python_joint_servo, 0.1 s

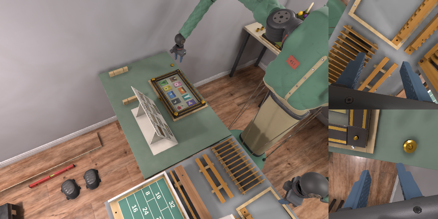R joints 63 101 -112 102 84 -41 159, 332 -801 104, 0 1 -100, 39 -92 -1, 42. L joints 20 77 -32 134 74 -90 -17, 504 409 333, 0 0 -100, 92 39 0, 58. Torso joints 940. Base. Camera 1063 297 1267, -27 -49 -83, -88 47 1
right.servo_j([1.092, 1.769, -1.950, 1.786, 1.472, -0.720, 2.779])
right.gripper.move(0.042)
left.servo_j([0.354, 1.351, -0.559, 2.336, 1.288, -1.574, -0.304])
left.gripper.move(0.058)
torso.move(0.940)
base.move(0.000, 0.000, 0.000)

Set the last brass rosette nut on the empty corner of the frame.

right.servo_j([1.091, 1.762, -1.950, 1.771, 1.484, -0.718, 2.736])
left.servo_j([0.356, 1.349, -0.559, 2.337, 1.287, -1.576, -0.302])
